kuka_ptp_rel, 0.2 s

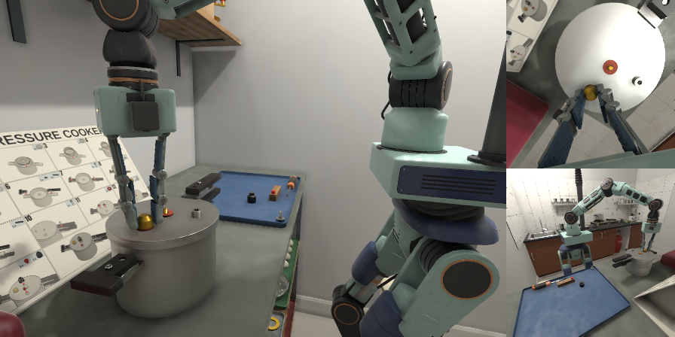R joints -61 53 -36 73 31 64 61, 493 393 962, 0 0 -100, -62 -78 0, 24. Torso joints 400. Base. Camera 235 719 1124, 25 -94 -23, -97 -26 2

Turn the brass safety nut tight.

PTP_REL {A1 -0.97, A2 0.48, A3 -1.76, A4 0.12, A5 1.66, A6 0.48, A7 9.57}
GRIP(0.0)
